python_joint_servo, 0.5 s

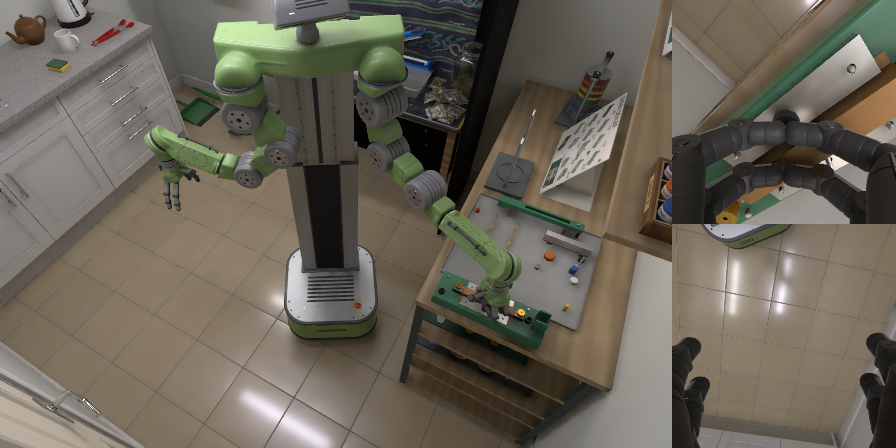R joints 101 -34 69 80 114 155 32, 22 -515 143, 0 0 -100, 95 -31 0, 126, tips 18 -74 147, 18 74 147, -18 74 147, -18 -74 147. L joints 36 15 53 20 27 -104 13, 492 529 68, -3 11 -99, -96 -28 0, 0, tips 18 7 127, 18 -6 127, -18 -7 128, -18 7 128. Torso joints 787. Base. Camera 1136 77 1341, -62 -2 -79, 2 100 -4
right.servo_j([1.757, -0.600, 1.210, 1.401, 1.997, 2.698, 0.551])
right.gripper.move(0.126)
right.move_thumb(0.018, -0.074, 0.147)
right.move_index(0.018, 0.074, 0.147)
right.move_middle(-0.018, 0.074, 0.147)
right.move_ring(-0.018, -0.074, 0.147)
left.servo_j([0.629, 0.262, 0.929, 0.354, 0.464, -1.815, 0.231])
left.gripper.move(0.000)
left.move_thumb(0.018, 0.007, 0.127)
left.move_index(0.018, -0.006, 0.127)
left.move_middle(-0.018, -0.007, 0.128)
left.move_ring(-0.018, 0.007, 0.128)
torso.move(0.787)
base.move(0.000, 0.000, 0.000)

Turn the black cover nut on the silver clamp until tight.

right.servo_j([1.756, -0.603, 1.212, 1.402, 1.995, 2.699, 0.550])
left.servo_j([0.647, 0.223, 0.855, 0.519, 0.551, -1.778, -1.017])
left.gripper.move(0.005)
left.move_thumb(0.018, 0.011, 0.130)
left.move_index(0.018, -0.010, 0.130)
left.move_middle(-0.018, -0.010, 0.129)
left.move_ring(-0.018, 0.010, 0.129)
